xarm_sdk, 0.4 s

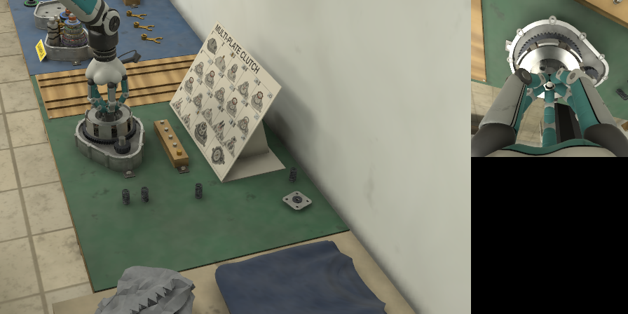R 504 360 922, 0 0 -100, -56 -83 0, 15, tips 0 -15 146, 15 -5 146, 9 13 146, -9 12 145, -14 -5 145. Base. Camera 200 -1163 1859, 34 74 -58, 92 -38 6
arm.set_servo_cartesian([504.1, 359.6, 922.3, -179.8, 0.0, -34.4])
arm.set_gripper_position(78)
arm.move_thumb(0.0, -14.9, 145.6)
arm.move_index(15.2, -4.9, 145.6)
arm.move_middle(9.3, 12.8, 145.7)
arm.move_ring(-8.9, 12.2, 145.2)
arm.move_little(-13.9, -5.0, 145.1)
base.move(0.0, 0.0, 0.0)

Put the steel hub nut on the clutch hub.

arm.set_servo_cartesian([504.3, 360.3, 924.0, -179.8, -0.1, -34.2])
arm.set_gripper_position(2)
arm.move_thumb(0.0, -10.9, 143.6)
arm.move_index(10.2, -1.9, 142.6)
arm.move_middle(7.3, 7.7, 142.7)
arm.move_ring(-6.9, 8.2, 143.2)
arm.move_little(-9.9, -4.0, 143.1)
